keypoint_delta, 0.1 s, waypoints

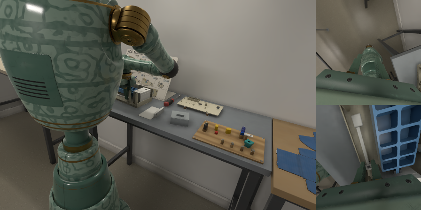R -150 433 1033, 10 99 1, 58 -7 81, 17. L -631 309 1031, 0 100 0, 93 0 38, 38. Base. Camera 1332, 3 42 91, 100 -7 0

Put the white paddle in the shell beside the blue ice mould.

R496501499509498514490500486 L500500500 B500501500
